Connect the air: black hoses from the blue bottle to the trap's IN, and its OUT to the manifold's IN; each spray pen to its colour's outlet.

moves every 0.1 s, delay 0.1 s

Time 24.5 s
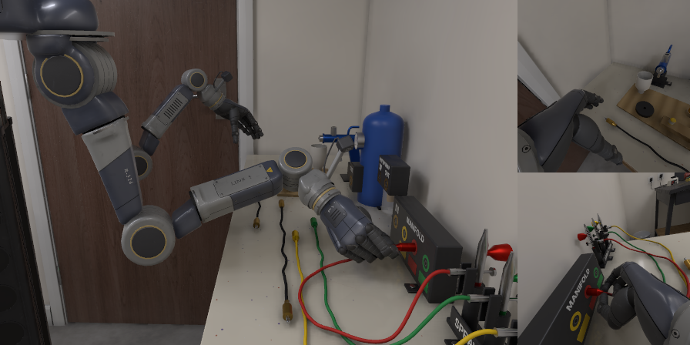C517 R559583405581559494493500400000t517539606i518557608m506545563r490543556l478542551e450580415 L490565559537588471439500421096t515512623i521394624m504394625r487393622l472396602e408578528

R500499499
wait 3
Rt505525479i507471477m500500501r500500501
R499499499t502513491i503485489m500499505r500499502l500500502
R498497499t500494499i499505498m500499509r500499505l501498504
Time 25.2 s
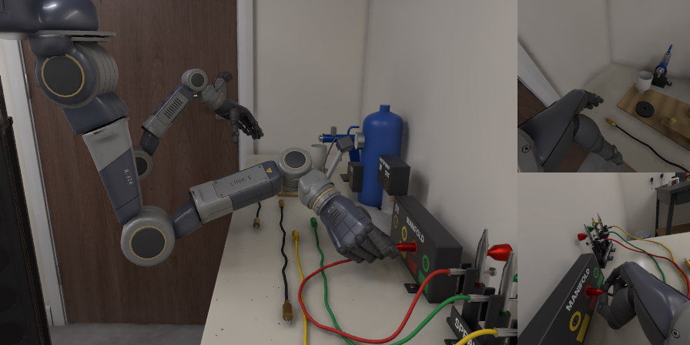C517 R559583405581559494493499400000t517539606i518556608m506545563r490543556l478542551e449580415 L490565559537588471439500421096t515512623i521394624m504394625r487393622l472396602e408578528

R497495500t499487499i498513499m500498506r500498506l501497507
R493489500t500485501i498515500m500500503
R490486501i499509501m500500502l500499504
R487484504499497501500t500496501m500501504r500500502
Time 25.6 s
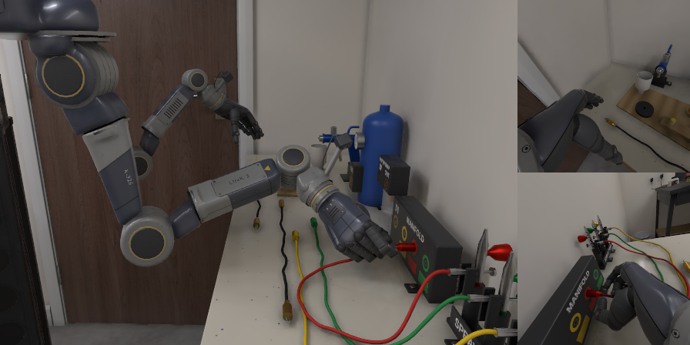C517 R558581405581559494493499400008t517531605i518564607m506543571r490541562l479539557e448580415 L490565559537588471439500421096t515512623i521394624m504394625r487393622l472396602e408578528

R486483507498493502500t499500500r500500502
R487486510498489502500t500501500i500499500r500500502
R488490513498485502500r500500502
R489493516497483503500
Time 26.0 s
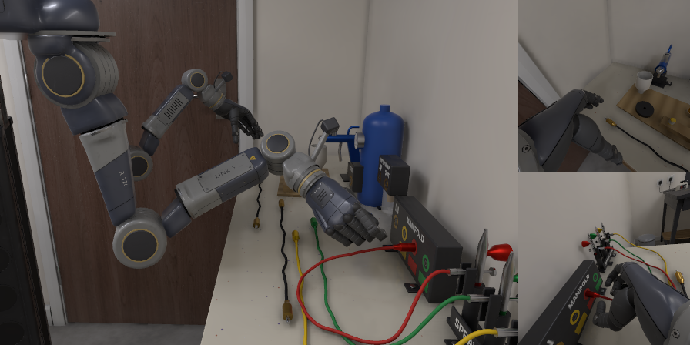C517 R553574407580560499500498400018t517524607i517570607m506544574r490541564l479539559e445581415 L490565559537588471439500421096t515512623i521394624m504394625r487393622l472396602e408578528

R490495517497482504500
R490496517497481504500
R490497517497481503500
R490498518497482503500
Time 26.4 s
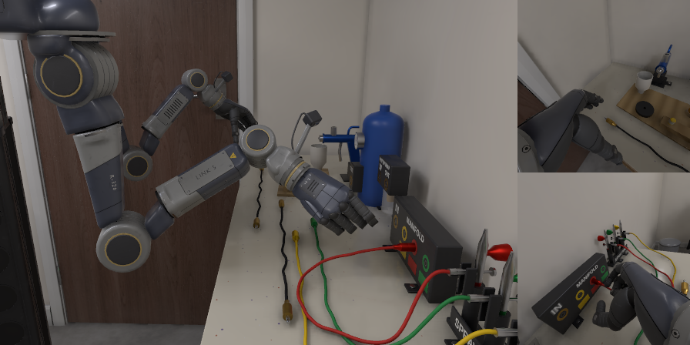C517 R548572415575565516526494404017t517525607i517569607m506544575r490541566l479539559e438583415 L490565559537588471439500421096t515512623i521394624m504394625r487393622l472396602e408578528

R490499517497482503500
R490500517497481504500
R490499518497481504500
R490499518497481503500
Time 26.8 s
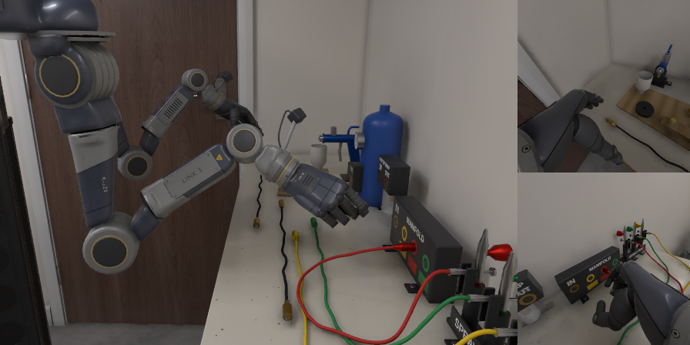C517 R543572425562570535555492417017t517525607i517569607m506544575r490541566l479539559e433583415 L490565559537588471439500421096t515512623i521394624m504394625r487393622l472396602e408578528

R490500518497482503500
R490501517497482504500
R491502517497481504500
R492504516497481504500
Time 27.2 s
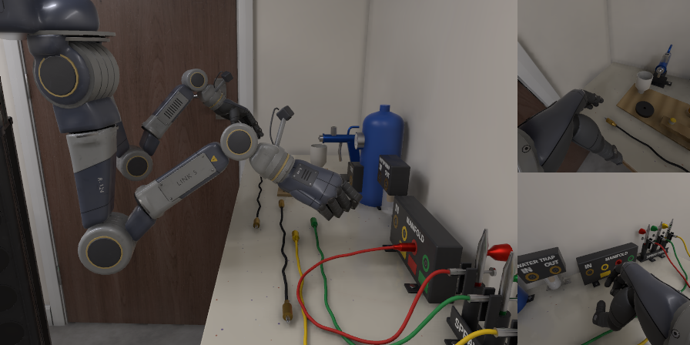C517 R539572433547575547576492436017t517525607i517569607m506544575r490541566l479539559e432584415 L490565559537588471439500421096t515512623i521394624m504394625r487393622l472396602e408578528

R492508514497482504500
R493512512497482503500
R493514512497481503500
R493515512497481504500e506499494
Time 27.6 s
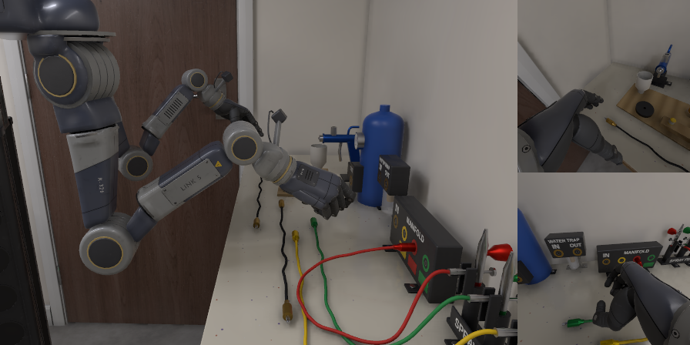C517 R535576440529579554592494460017t517525607i517569607m506544575r490541566l479539559e433583414 L490565559537588471439500421096t515512623i521394624m504394625r487393622l472396602e408578528

R494515511497482504500
R494513510497484503500
R495510509498486502500
R496507506499490502500
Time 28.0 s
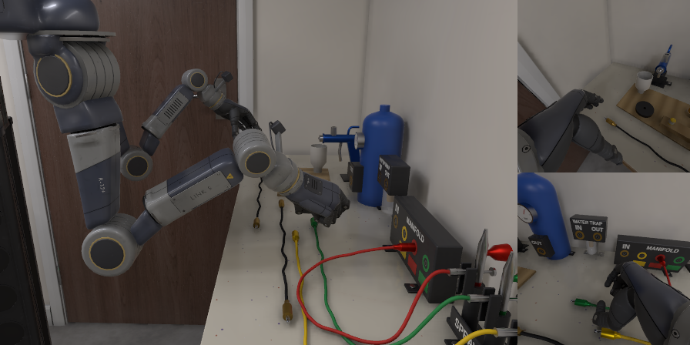C517 R532583445509583555599498486017t517525607i517569607m506544575r490541566l479539559e435583412 L490565559537588471439500421096t515512623i521394624m504394625r487393622l472396602e408578528

R497505504499494502500
hold
R499500501500499500500
hold
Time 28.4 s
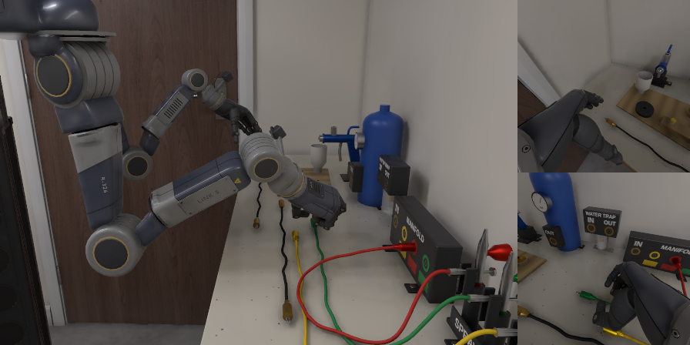C517 R530585447501584554600500497017t517525607i517569607m506544575r490541566l479539559e437583412 L490565559537588471439500421096t515512623i521394624m504394625r487393622l472396602e408578528

hold
R499503504498500500500
R499507510496500500500
R499512517494499500500
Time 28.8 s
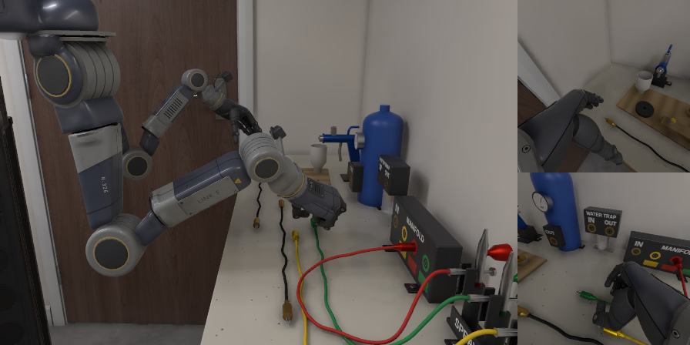C517 R530585447501584554600500497017t517525607i517569607m506544575r490541566l479539559e437583412 L490565559537588471439500421096t515512623i521394624m504394625r487393622l472396602e408578528

R500516520492499500500
R500516516494499500500
R500513509497500499500
R499509504
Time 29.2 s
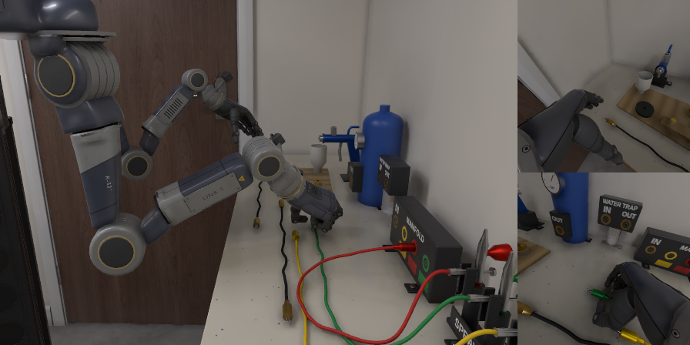C517 R531592455500589545600500499017t517525607i517569607m506544575r490541566l479539559e437583412 L490565559537588471439500421096t515512623i521394624m504394625r487393622l472396602e408578528

R499506501499500500500
R499503499
hold
Rt499500500
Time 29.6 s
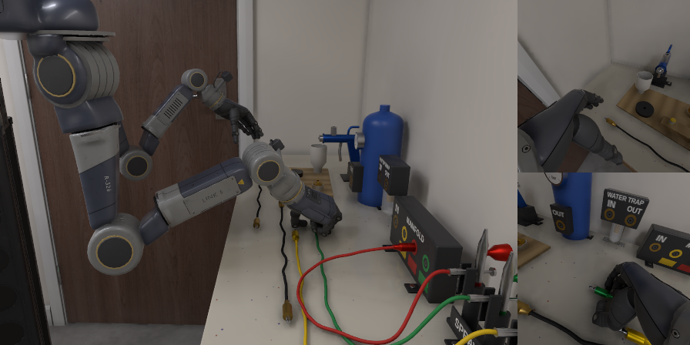C517 R531595456501590544600500499017t518525606i517569607m506544574r490541566l479539559e436583413 L490565559538588471439500421096t515512623i521394624m504394625r487393622l472396602e408578528

Rm500499500
Rt499503500i500496500
Rt499505500
Rt500505500i501496500
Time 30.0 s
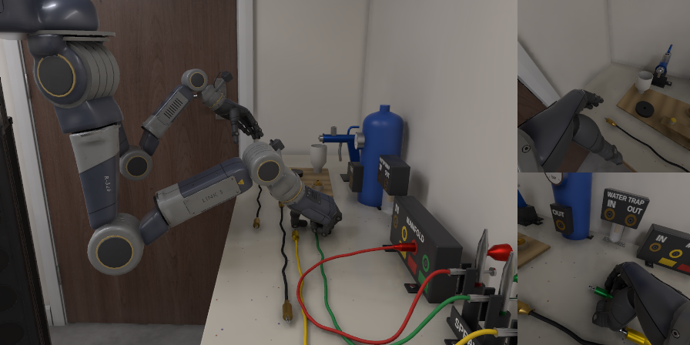C517 R531595456501590544600500499016t518525606i517568607m506543574r490541566l479539559e436583413 L490565559537588471439500421096t515512623i521394624m504394625r487393622l472396602e408578528

Ri501495500m500501500
hold
Rt499502501i500496501
Rt499502501i500496501
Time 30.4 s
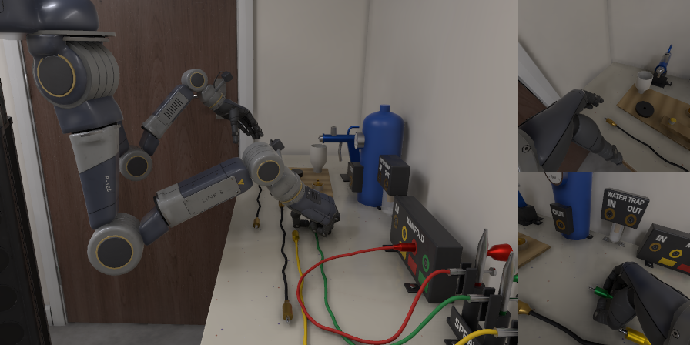C517 R531595456501590544600500499009t518529606i518562607m506544574r490541566l479539559e436583413 L490565559537588471439500421096t515512623i521394624m504394625r487393622l472396602e408578528

Rt499503500i500495500
Rt499504500i500495500
Rt500502500i500499500
Rt501511495i502489494m500500499r500500499l500500499
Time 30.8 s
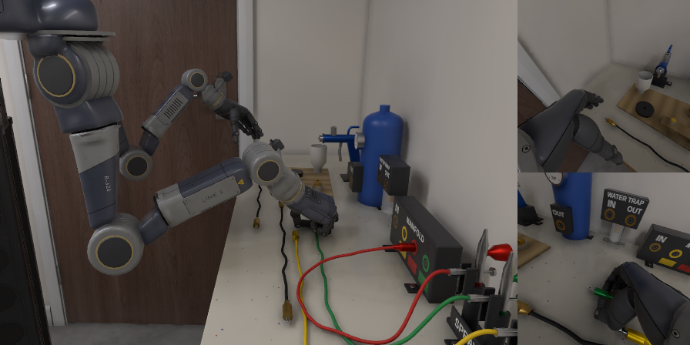C517 R531595456501590544600500499005t518531606i518558608m506544574r490541566l479539559e436583413 L490565559537588471439500421096t515512623i521394624m504394625r487393622l472396602e408578528

Rt503522486i505479484m500500497r500500497l501500497
Rt504529479i507474477
Ri507475479m500500497r500500497l501501497
Rt504529480i507473479m500500497r500500497l501500497
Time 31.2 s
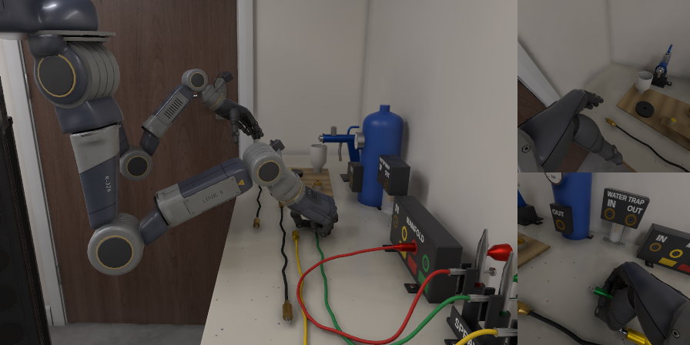C517 R531595456501590544600500499001t518534605i519557606m506544571r490541563l479539557e436583413 L490565559537588471439500421096t515512623i521394624m504394625r487393622l472396602e408578528

R499500500m500500497l500500498
Rm500500497r500500497l500500498
R499500499
R499499499i507472478m500500497r500501497l500501498
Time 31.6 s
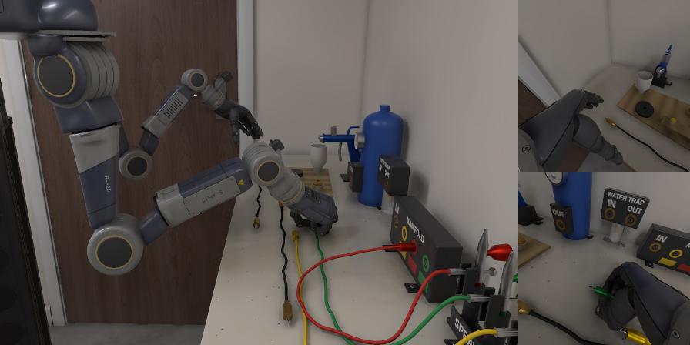C517 R531595456501590543600500498000t518536605i518558607m506544568r490540560l479539554e436583413 L490565559538588471439500421096t515512623i521394624m504394625r487393622l472396602e408578528

R500498499
R500495499m500500497
R499490500500502500500t503524483i506474481r499501498l500501499
R498486499500504500500t502520487i505477485m500500497r499501497l500501498
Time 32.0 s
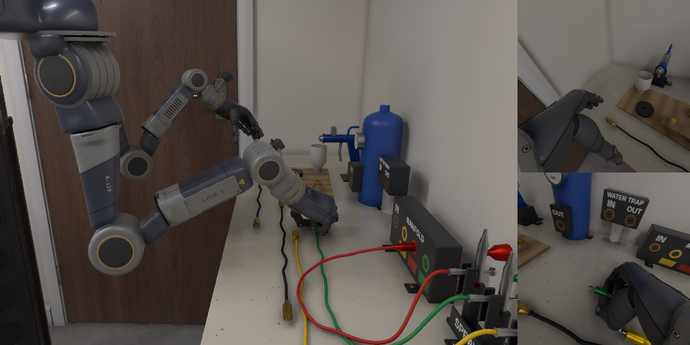C517 R531595455501590543600500499000t519536605i518558607m506544564r490541557l479540552e436583413 L490565559537588471439500421096t515512623i521394624m504394625r487393622l472396602e408578528

R499483497501507501500t501517490i504481488
R500480494502511502500t501513493i503484491m500501498r500501498l500501498
R501479489502514503500t501512493i503485491m500502499r500502499l500501499
R502479483502516503500
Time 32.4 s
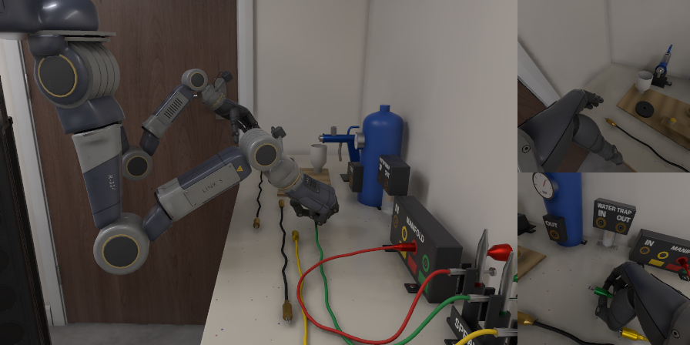C517 R531588454504589545599502488001t518535606i519558608m506544561r490542555l478541550e439583413 L490565559537588471439500421096t515512623i521394624m504394625r487393622l472396602e408578528

R503480477501517503500t501513493m500500501r500501501l500500501
R504482472501518504500
R504486469502518504500
R505489468502517503500
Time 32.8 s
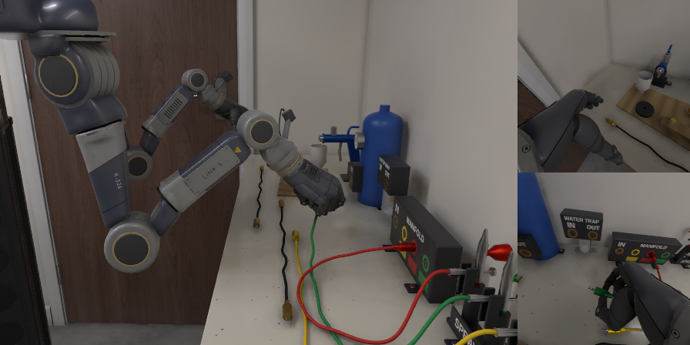C517 R533579445511589545593507463002t518534606i519558608m506545562r490544555l478542550e444581412 L490565559537588471439500421096t515512623i521394624m504394625r487393622l472396602e408578528

R505493467502517503500
R505496466502518504500
R505498466502518504500
R506499466502518503500e509497493
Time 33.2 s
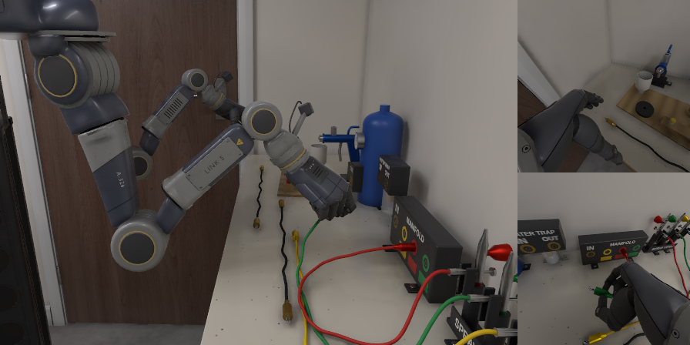C517 R535576430518588544579514440002t518534606i518558608m506545562r490544555l478542550e448580411 L490565559537588471439500421096t515512623i521394624m504394625r487393622l472396602e408578528

R505500466502517503500
R505500465501517504500
R505501466501518504500
R505502466502518503500
